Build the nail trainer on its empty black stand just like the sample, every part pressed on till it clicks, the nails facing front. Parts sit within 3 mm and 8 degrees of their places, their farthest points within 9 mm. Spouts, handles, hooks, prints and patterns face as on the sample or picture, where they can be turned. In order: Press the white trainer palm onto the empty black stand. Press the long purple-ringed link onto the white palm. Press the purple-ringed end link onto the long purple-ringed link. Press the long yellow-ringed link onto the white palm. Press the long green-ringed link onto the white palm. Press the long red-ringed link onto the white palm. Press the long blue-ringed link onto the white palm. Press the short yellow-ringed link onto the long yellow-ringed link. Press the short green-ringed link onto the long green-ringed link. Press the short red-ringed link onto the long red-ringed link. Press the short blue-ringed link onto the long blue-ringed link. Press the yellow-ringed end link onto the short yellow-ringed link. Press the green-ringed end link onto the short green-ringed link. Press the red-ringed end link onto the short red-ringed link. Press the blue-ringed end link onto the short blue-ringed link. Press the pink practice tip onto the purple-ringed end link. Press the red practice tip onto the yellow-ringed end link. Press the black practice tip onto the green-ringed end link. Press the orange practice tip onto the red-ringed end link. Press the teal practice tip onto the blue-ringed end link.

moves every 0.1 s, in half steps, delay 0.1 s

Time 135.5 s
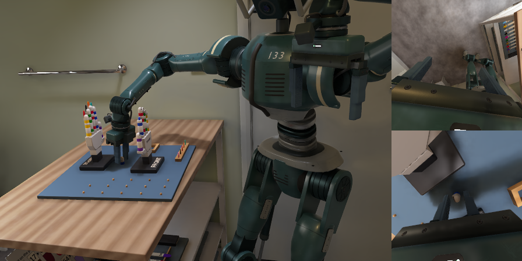C518 R423626570488599507551500586032e467546627 L554542409499600500442499582110e626500426

hold
hold
hold
hold
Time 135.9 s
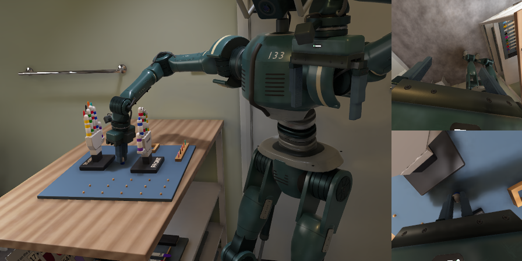C518 R423626571488599507551500586016e467546627 L554542409499600500442499582110e626500426

R500498500
R500482500
R503458500
R504426501500496500500
R507400501500490500500
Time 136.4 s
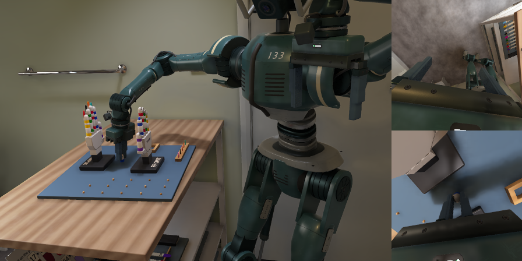C518 R423622570488599507551500586016e468545628 L554542409499600500442499582110e626500426

R514384498500482500500
R521380499501472498500
R528382499501460498500
R535382494501448498500
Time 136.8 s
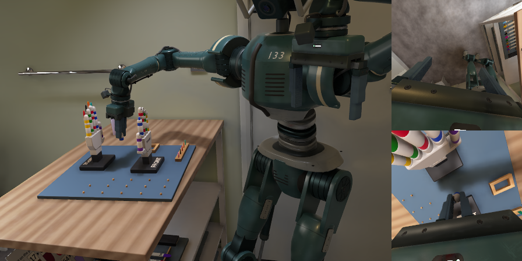C518 R426599570487599505539500592016e472541632 L554542409499600500442499582110e626500426

R544386489500432500500
R549394483500418500500
R550412476501410498500
R548428464501404498500
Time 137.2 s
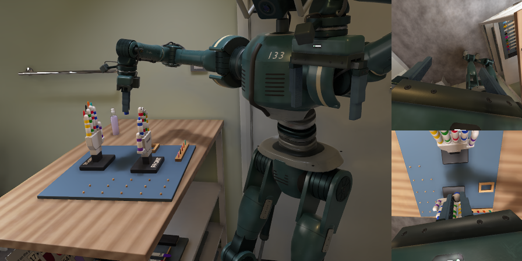C518 R435575568485599499492500600016e475539635 L554542409499600500442499582110e626500426

R543450455501400498500
R538470449500402500500e483486479
R529498447500412500500
R522518453500426500500
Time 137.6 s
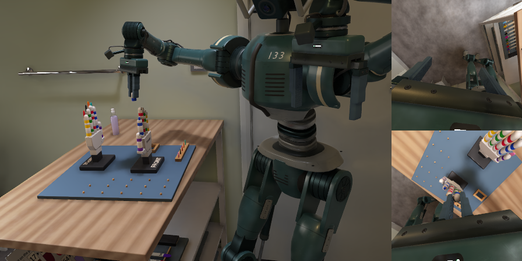C518 R444563560490599491429500571016e471537631 L554542409499600500442499582110e626501426

R513534467498450499500
R506536482498474499500
R502528491500490500500
R500516497
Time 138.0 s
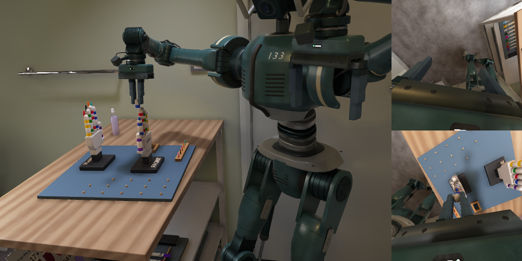C518 R447569552495599487407500538016e469537629 L554542409499600500442499582110e626501426

R500508500
hold
hold
hold
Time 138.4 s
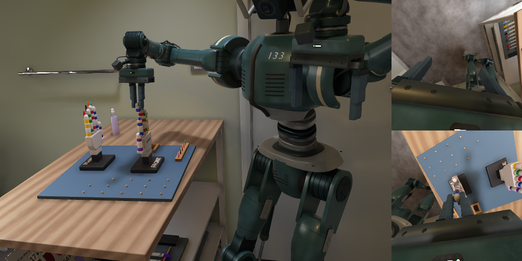C518 R448571552495599487407500537016e469537629 L554542409499600500442499582110e626501426

R498512499500496500500
R500524497500492500500
R501528498
R500524500
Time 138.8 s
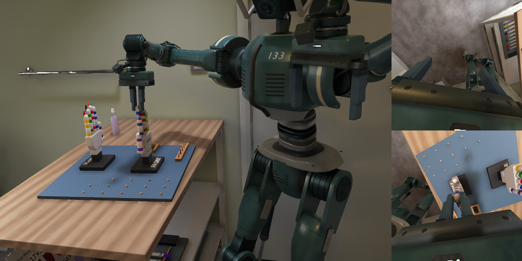C518 R447574551495599487406500534016e469538629 L554542409499600500442499582110e626501426

R500522500
R500522500
R500522500500498500500
R500520500
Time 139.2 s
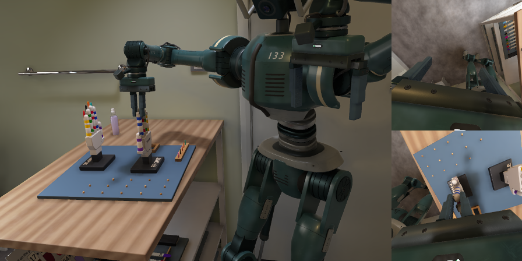C518 R448579551495599487406500534016e470539630 L554542409499600500442499582110e626501426

R500520500
hold
R499514502
R500506503
R500504503501502498500
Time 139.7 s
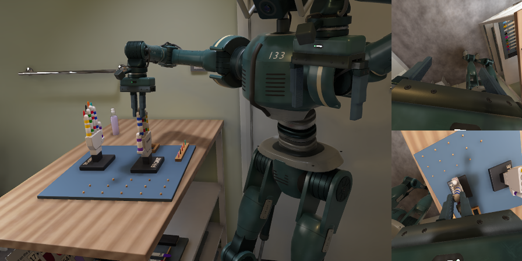C518 R448579551495599486405499532016e470539630 L554542409499600500442499582110e626501426

hold
hold
hold
R500500500500500500500
hold
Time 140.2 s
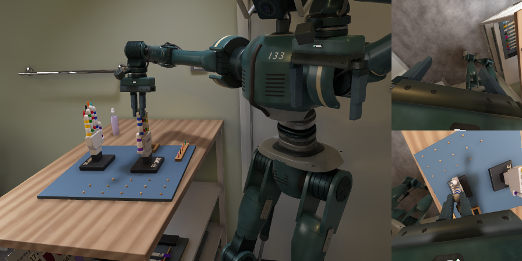C518 R448579551495599486405500532016e470539630 L554542409499600500442499582110e626501426

hold
hold
R500500500500502500511
hold
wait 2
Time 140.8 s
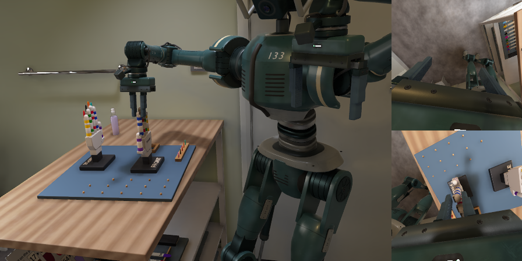C518 R448579551495599486405500533027e471539631 L554542409499600500442499582110e626501426

hold
R499492502
R499482502503500500500
R502462501507500498500
R502446501511500496500
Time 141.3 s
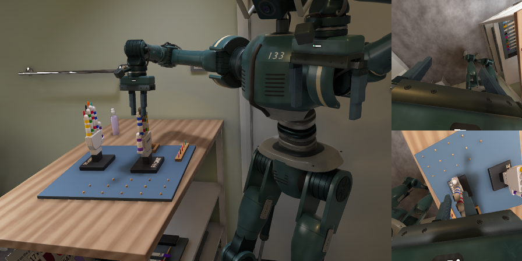C518 R447577552495599486406500533027e470538630 L554542409499600500442499582110e626501426

R502446504515500494500
R502458504518500494500
R500478503514500496500
R500494503507500498500
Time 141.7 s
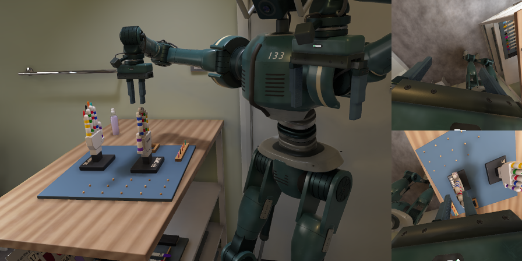C518 R448566552499600496406500533027e465536624 L554542409499600500442499582110e626501426

R500502503
R500502500501500498500
hold
hold
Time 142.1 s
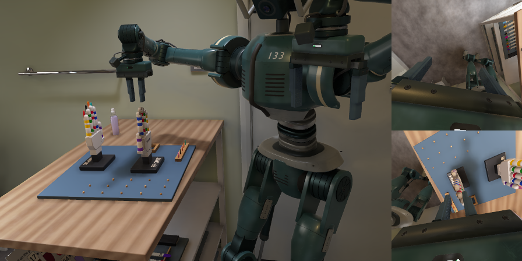C518 R448566553500600500406500533027e464535622 L554542409499600500442499582110e626501426

hold
B500500494
B499501483
B497502468
